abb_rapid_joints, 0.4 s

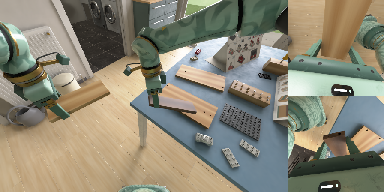R joints 128 7 -122 92 -84 91 131, 466 -48 134, -15 -18 -97, 99 2 -16, 59. L joints 106 68 -81 130 140 -122 53, 399 280 181, 1 0 -100, -79 -62 -1, 85. Torso joints 233. Base. Head 0 50. Camera 190 0 482, 64 0 -77, 0 -100 0
T_ROB_R: MoveAbsJ [128.4,6.6,-121.7,91.8,-84.0,90.9,130.5], vmax, fine, tool0;
T_ROB_R: g_MoveTo 59.3;
T_ROB_L: MoveAbsJ [105.8,67.8,-80.8,130.2,140.1,-121.5,52.9], vmax, fine, tool0;
T_ROB_L: g_MoveTo 84.6;
Set_torso [233.1];
Set_base [0.0,0.0,0.0];
Set_head [-0.1,50.1];

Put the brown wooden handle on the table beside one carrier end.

T_ROB_R: MoveAbsJ [123.9,0.9,-125.7,81.9,-83.5,94.2,141.8], vmax, fine, tool0;
T_ROB_R: g_MoveTo 49.2;
T_ROB_L: MoveAbsJ [105.8,67.9,-80.7,130.2,140.1,-121.4,52.8], vmax, fine, tool0;
T_ROB_L: g_MoveTo 74.5;
